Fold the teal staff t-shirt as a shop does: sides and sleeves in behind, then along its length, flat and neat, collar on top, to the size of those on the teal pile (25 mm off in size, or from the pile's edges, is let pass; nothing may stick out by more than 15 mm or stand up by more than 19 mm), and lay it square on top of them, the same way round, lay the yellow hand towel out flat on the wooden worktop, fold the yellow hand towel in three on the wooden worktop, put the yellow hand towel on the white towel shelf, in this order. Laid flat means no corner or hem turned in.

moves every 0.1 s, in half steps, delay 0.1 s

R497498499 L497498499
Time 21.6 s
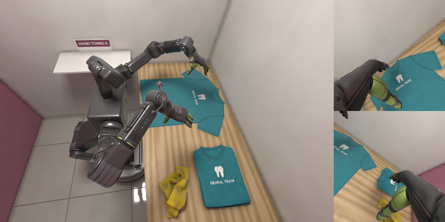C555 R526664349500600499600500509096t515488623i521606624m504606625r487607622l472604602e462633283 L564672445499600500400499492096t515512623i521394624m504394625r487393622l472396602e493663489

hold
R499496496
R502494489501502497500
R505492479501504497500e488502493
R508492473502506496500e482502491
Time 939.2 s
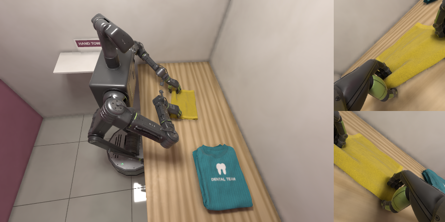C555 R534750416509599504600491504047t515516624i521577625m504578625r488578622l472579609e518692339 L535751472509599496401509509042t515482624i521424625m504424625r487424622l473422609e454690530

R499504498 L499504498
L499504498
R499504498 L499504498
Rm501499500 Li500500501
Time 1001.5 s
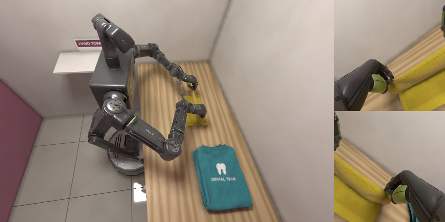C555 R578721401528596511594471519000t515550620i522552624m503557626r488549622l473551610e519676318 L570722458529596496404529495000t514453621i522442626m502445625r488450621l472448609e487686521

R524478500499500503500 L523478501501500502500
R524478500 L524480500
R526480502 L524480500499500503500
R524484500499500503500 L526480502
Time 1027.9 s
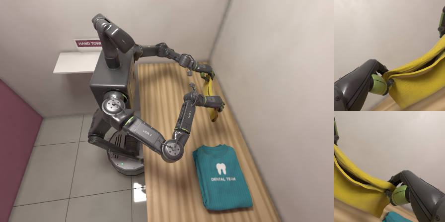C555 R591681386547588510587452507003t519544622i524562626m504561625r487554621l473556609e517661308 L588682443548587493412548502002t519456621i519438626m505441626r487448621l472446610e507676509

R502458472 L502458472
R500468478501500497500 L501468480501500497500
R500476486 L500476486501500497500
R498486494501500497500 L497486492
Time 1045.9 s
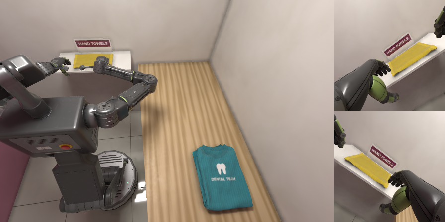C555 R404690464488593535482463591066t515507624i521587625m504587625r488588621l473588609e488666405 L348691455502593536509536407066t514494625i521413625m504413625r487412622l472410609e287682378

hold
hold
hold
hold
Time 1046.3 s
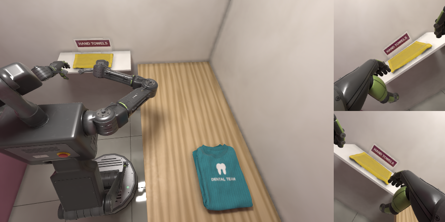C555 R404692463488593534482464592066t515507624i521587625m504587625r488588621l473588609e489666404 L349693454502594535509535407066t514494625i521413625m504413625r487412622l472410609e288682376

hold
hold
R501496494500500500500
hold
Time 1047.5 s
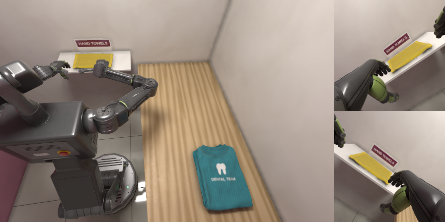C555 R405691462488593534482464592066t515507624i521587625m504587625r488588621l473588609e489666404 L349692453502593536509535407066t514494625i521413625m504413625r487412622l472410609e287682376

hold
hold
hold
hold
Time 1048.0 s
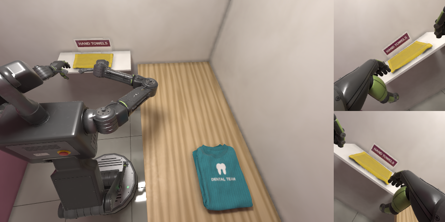C555 R405691462488593534482464592066t515507624i521587625m504587625r488588621l473588609e489666404 L349692453502593536509535407066t514494625i521413625m504413625r487412622l472410609e287682376

done
